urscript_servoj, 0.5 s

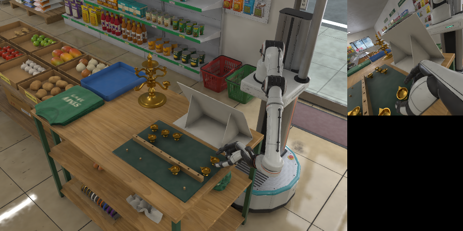R joints -32 86 31 -98 138 152, 701 132 873, 47 -69 -55, -83 -55 -1, 39, tips 22 25 177, 21 108 178, 9 62 105, -14 58 93, -30 56 84. Torso joints 585. Base. Camera 1700 792 2041, -57 -55 -61, -69 73 -1
servoj([-0.5602, 1.5038, 0.5478, -1.7107, 2.4059, 2.6443])
rq_move(182)
set_thumb([0.022, 0.025, 0.177])
set_index([0.021, 0.108, 0.178])
set_middle([0.009, 0.062, 0.105])
set_ring([-0.014, 0.058, 0.093])
set_little([-0.030, 0.056, 0.084])
set_torso([0.585])
set_base([0.000, 0.000, 0.0000])

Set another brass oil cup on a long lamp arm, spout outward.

servoj([-0.5985, 1.4487, 0.6057, -1.7159, 2.4525, 2.6377])
rq_move(181)
set_ring([-0.014, 0.057, 0.094])
set_base([0.000, 0.000, -0.0001])
